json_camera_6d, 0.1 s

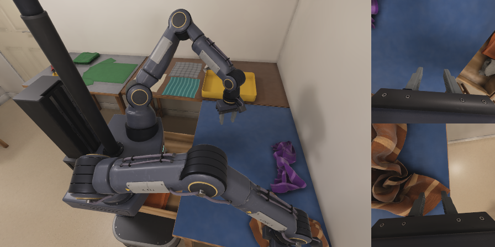R 300 425 629, 4 69 72, -25 71 -66, 36. L 199 -15 845, 5 70 72, -97 20 -13, 46. Base. Camera 1589, -5 -69 -72
{"right": {"position": [0.300, 0.425, 0.629], "rotation": [0.969, 0.150, -0.199, -0.245, 0.708, -0.662], "gripper": 0.036}, "left": {"position": [0.199, -0.015, 0.845], "rotation": [0.233, 0.691, -0.685, -0.971, 0.200, -0.130], "gripper": 0.046}, "base": [0.000, 0.000, 0.000]}

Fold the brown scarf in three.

{"right": {"position": [0.301, 0.430, 0.635], "rotation": [0.969, 0.148, -0.199, -0.244, 0.708, -0.662], "gripper": 0.036}, "left": {"position": [0.194, -0.019, 0.849], "rotation": [0.234, 0.691, -0.684, -0.971, 0.199, -0.131], "gripper": 0.043}, "base": [0.000, 0.000, 0.000]}
